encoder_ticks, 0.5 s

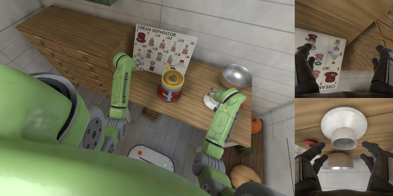R joints 2 0 22 94 146 94 69, 614 -243 78, 59 -12 -80, 19 98 -1, 88, tips 19 -52 147, 18 52 147, -18 52 147, -18 -52 147. L joints 15 -8 34 97 26 -100 -52, 575 357 132, 58 26 -77, -40 92 0, 126, tips 19 83 141, 18 -83 141, -18 -83 141, -18 83 141. Torso joints 667. Base. Camera 93 26 735, 44 19 -88, 40 -92 0
2076,2043,2293,3121,3714,3118,2837,88,19,-52,147,18,52,147,-18,52,147,-18,-52,147,2222,1957,2436,3150,2339,906,1453,126,19,83,141,18,-83,141,-18,-83,141,-18,83,141,667,0,0,2048

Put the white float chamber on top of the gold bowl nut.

2079,2069,2267,3082,3737,3063,2860,89,19,-52,147,18,52,147,-18,52,147,-18,-52,146,2222,1956,2436,3150,2339,906,1453,126,19,84,141,18,-83,141,-18,-84,141,-18,83,141,667,0,0,2048
